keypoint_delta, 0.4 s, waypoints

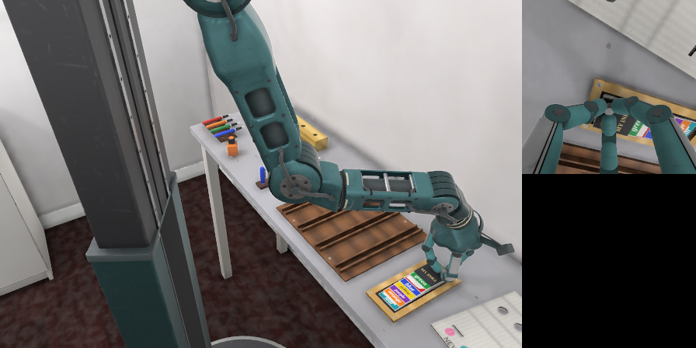R 357 724 624, 0 100 0, -95 0 -31, 9, tips 0 -12 152, 11 6 152, -11 6 152. Base. Camera 752, -3 58 81, 100 5 0

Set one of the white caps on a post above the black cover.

R500500500504500502496500499t500499500i501500500m499500500 B500500500
